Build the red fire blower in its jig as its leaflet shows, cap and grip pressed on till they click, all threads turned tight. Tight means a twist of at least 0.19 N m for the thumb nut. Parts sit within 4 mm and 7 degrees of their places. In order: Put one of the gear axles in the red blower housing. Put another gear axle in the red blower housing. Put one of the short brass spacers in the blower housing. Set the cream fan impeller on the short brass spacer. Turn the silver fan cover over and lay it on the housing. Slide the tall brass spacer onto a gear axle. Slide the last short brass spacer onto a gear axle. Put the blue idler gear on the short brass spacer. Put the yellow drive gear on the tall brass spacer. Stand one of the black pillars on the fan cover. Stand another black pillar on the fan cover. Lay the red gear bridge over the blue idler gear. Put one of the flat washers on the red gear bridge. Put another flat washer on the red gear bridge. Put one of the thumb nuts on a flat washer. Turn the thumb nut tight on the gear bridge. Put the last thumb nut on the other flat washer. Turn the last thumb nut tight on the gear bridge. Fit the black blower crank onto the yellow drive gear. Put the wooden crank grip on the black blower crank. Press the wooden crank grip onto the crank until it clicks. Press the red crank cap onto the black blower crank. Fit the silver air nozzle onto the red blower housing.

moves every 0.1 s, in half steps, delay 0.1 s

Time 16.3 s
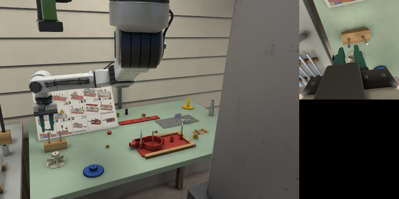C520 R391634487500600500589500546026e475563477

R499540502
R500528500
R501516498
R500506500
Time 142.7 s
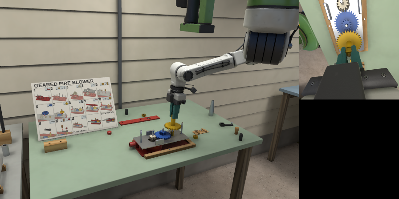C520 R536623513495600498455500589014e621539512

R500508500
R500508500
R500508500
R500508500
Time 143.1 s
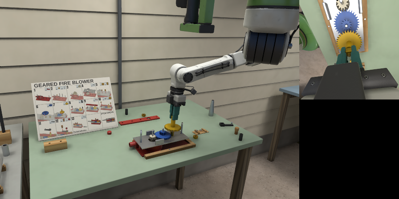C520 R536624513495600498455500589014e621541512

R500508500
R500508500
R500508500
R500508500
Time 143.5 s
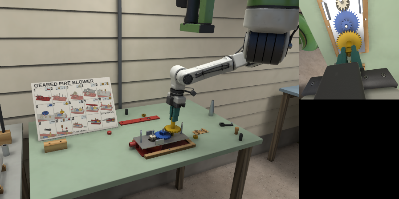C520 R536626513495600498455500589014e621542512

R501508498
R501508498
R500508500
R500506500
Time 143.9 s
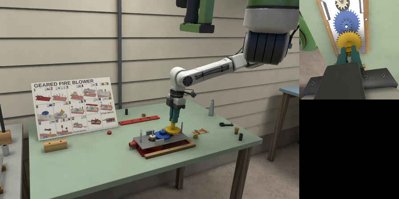C520 R536628513495600498455500589014e621543511

hold
hold
R500500500500500500510
R500500500500500500508
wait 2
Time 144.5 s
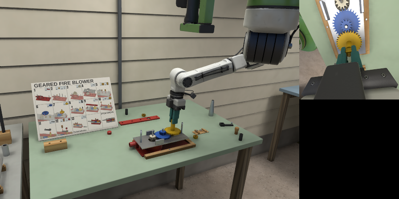C520 R536629513495600498455500589014e621543511

hold
hold
hold
hold
R500484500
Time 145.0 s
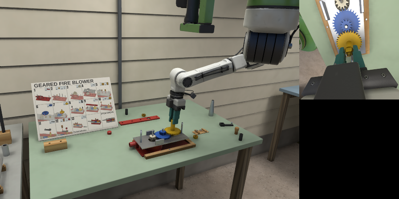C520 R536629513495600498455500589022e621543511

R503470500500500500514
R519458502e517464501
R539460505
R568480509501500498500
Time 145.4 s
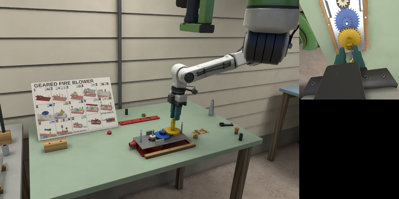C520 R540622514495600498455500589023e625537511

R590506513
R602520515
R603524513500500497500
R602524512e570484455
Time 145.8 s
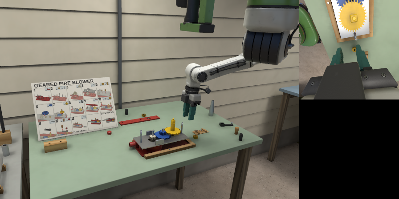C520 R563625517497600498455500589036e641535502

R600524514
R603522513501500498500
R603522513
R602524515
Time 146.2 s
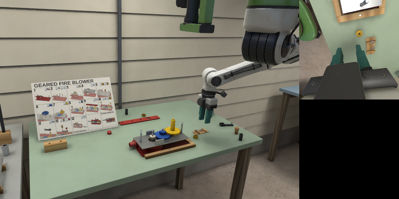C520 R582629520497600499455500589036e655532492

R602524515501500498500
R602524515e537484458
R600524514501500498500
R600524514500500497500
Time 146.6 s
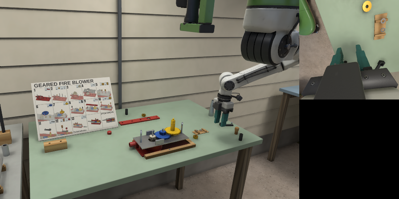C520 R603635523498600499454500589036e663529482

R602524512
R602522515501500498500e532514449
R598524514e528524451
R574528509501502498500e518526463
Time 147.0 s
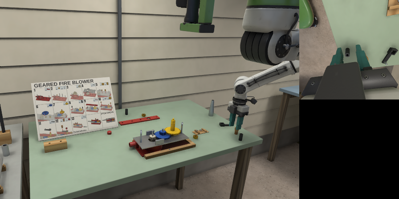C520 R624640526499600499455500589036e669531473

R545530507e508532476
R520520503501500498500
R507508500
hold
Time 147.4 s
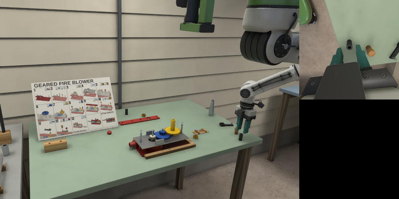C520 R630644527500600500455500589036e670535470

hold
hold
R499512502
R499526502
R499534502e495542494
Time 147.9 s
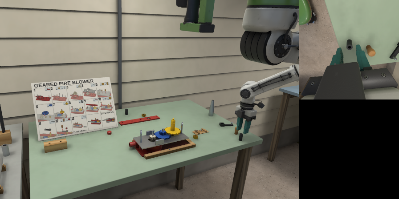C520 R630646527500600500455500589036e670538470

R500532500e497550485
R501524498e497538488
R500514500e496520495
hold
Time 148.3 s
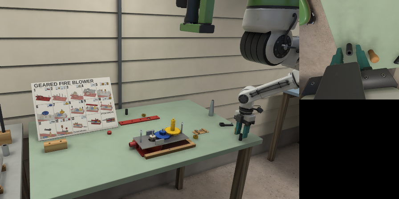C520 R630652527500600500455500589036e669545468

hold
R500500500
hold
hold
R500500500500500500472
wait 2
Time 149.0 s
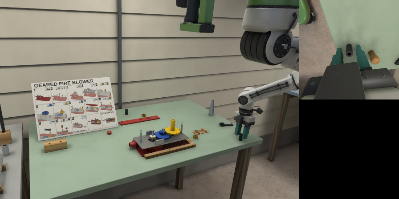C520 R630653527500600500455500589035e669545468

hold
hold
hold
hold
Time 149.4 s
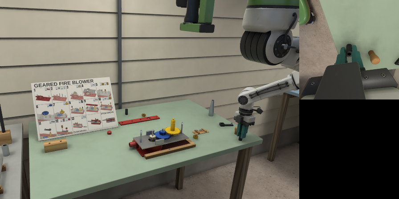C520 R630653527500600500455500589017e669545468

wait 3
R498482499
R491462498
R463446492
R431444482
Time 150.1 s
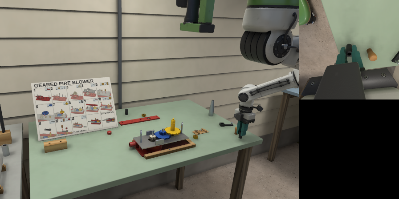C520 R627646526500600500455500589017e670542467

R410452477
R401464475
R397470474
R394474474
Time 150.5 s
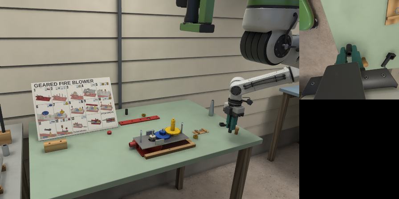C520 R607637521500600500455500589017e667542473

R394476474
R395478476
R397476474
R397476474
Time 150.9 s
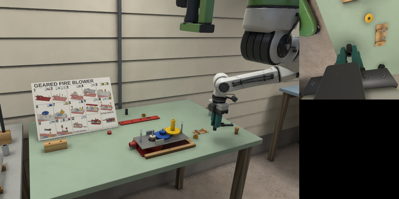C520 R585632516500600500455500589017e659546482

R395476473e440518560
R394476474
R395476473
R395476473
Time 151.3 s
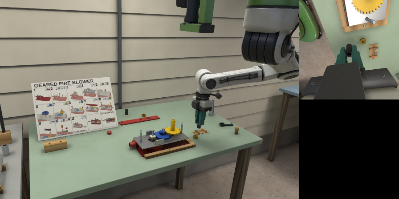C520 R563627510500600500455500589017e645551495

R397476474
R395476476
R395476476
R395476473
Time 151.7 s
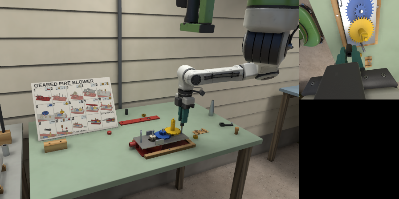C520 R541622505500600500455500589017e626555505

R397476474e397506537
R397476474e395500533
R397476474e392498526
R395478473
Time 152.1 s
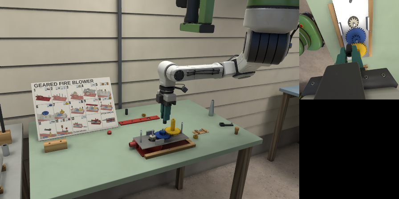C520 R519617499500600500455500589017e604555512

R394484474
R400492476
R426512481
R458526489
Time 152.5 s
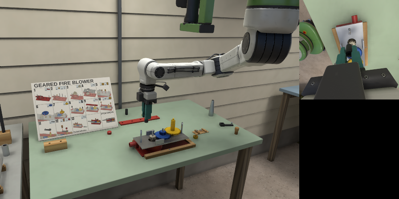C520 R498617494501600500455500589017e583556512

R484522495
R496508499
hold
hold
R500502500
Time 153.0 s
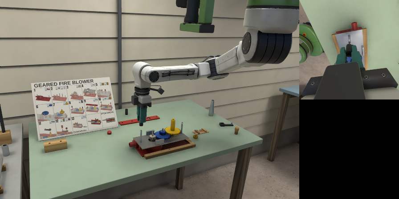C520 R497619494500600500455500589017e581558512

R500506500
R500510500
R502512501
R502512501
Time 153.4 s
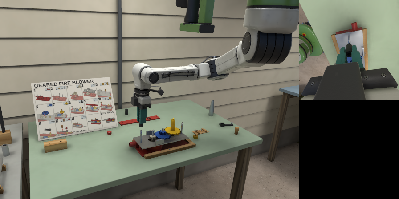C520 R497622494500600500455500589017e581559511

R499510502
R499510502
R500510500e500498500
R501512498
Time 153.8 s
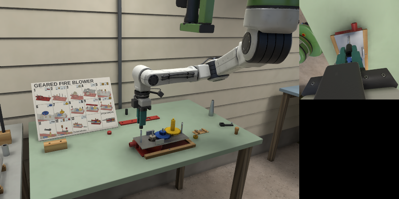C520 R497624494500600500455500589017e581560511

R500510500
R500512500
R500510500
R501512498
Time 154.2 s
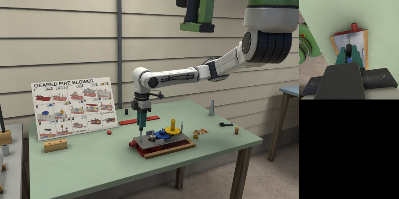C520 R497626494500600500455500589017e581560510

R500510500
R500510500
R500510500
R500512500
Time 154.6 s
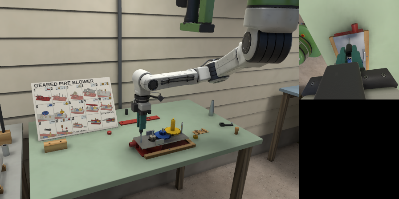C520 R497629494500600500455500589017e581562510

R500512500
R501512498
R501508498
R500504500
